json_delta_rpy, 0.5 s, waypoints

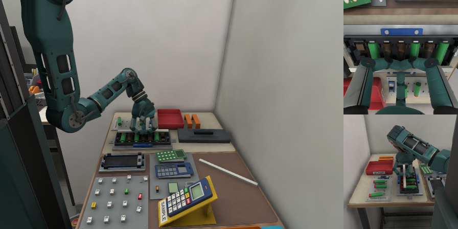R 300 147 23, 0 0 -100, -83 55 0, 5, tips 0 -7 136, 5 3 137, -17 10 135. Base. Camera 280 -575 496, 17 87 -46, 99 -16 5

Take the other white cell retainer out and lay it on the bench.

{"arm": {"position": {"x": -0.1, "y": -0.2, "z": 7.4}, "rotation": {"roll": -0.2, "pitch": 0.1, "yaw": 0.0}, "grip": 0.00, "thumb": {"thumb_x": 0.0, "thumb_y": 9.0, "thumb_z": -7.0}, "index": {"index_x": -14.0, "index_y": -8.0, "index_z": -12.0}, "middle": {"middle_x": 11.2, "middle_y": -7.1, "middle_z": -6.8}}}
